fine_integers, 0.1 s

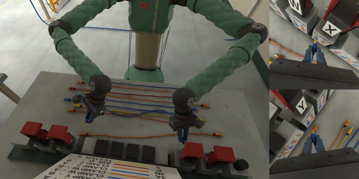R 997 -200 126, 37 -34 -87, -67 -74 0, 17. L 1012 246 100, 47 21 -86, 41 -91 0, 17. Base. Camera 1254 53 764, -59 -8 -81, -15 99 1
99658,-19982,12551,26759,-10261,7140,1692,101205,24644,9965,-28622,-6125,-7880,1680,0,0,0

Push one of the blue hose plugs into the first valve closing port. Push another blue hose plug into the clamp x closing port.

100343,-14717,12497,27788,-8216,7410,0,101318,25062,9982,-29030,-5031,-7978,93,5,-3,3
